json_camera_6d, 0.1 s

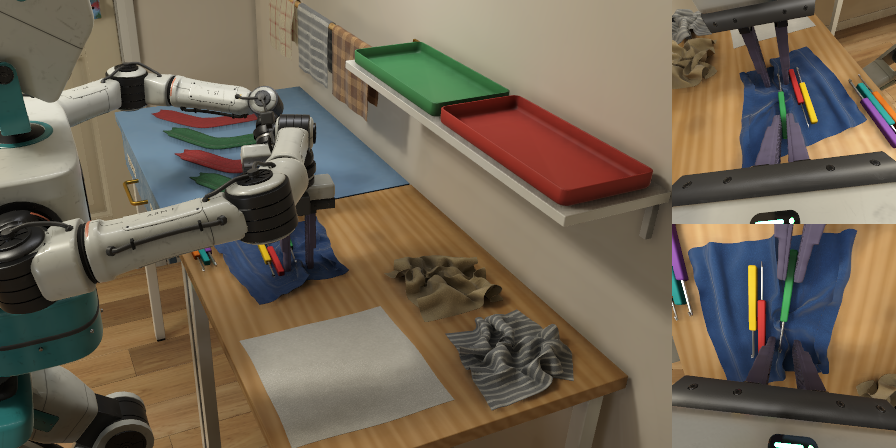R -70 70 1404, 0 86 50, 97 -11 20, 30. L -102 2 1490, 16 96 -24, -97 11 -19, 10. Base. Camera 1554, 0 -87 -50
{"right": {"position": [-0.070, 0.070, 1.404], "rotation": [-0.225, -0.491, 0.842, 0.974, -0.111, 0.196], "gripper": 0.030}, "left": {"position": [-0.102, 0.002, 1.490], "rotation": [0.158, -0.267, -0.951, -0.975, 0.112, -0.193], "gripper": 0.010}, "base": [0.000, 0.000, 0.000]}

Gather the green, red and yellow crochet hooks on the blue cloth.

{"right": {"position": [-0.070, 0.082, 1.410], "rotation": [-0.224, -0.489, 0.843, 0.974, -0.112, 0.195], "gripper": 0.030}, "left": {"position": [-0.102, -0.003, 1.494], "rotation": [0.158, -0.272, -0.949, -0.974, 0.112, -0.195], "gripper": 0.005}, "base": [0.000, 0.000, -0.001]}
